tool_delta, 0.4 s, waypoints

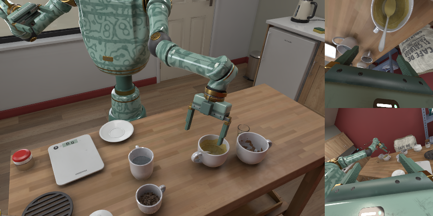R -467 246 941, 86 7 -50, -49 34 -80, 110. L 135 511 589, -20 94 -27, 78 -1 -62, 110. Camera 697, 0 57 82, 100 0 0

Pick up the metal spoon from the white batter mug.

R500500500 L504504549499501500453
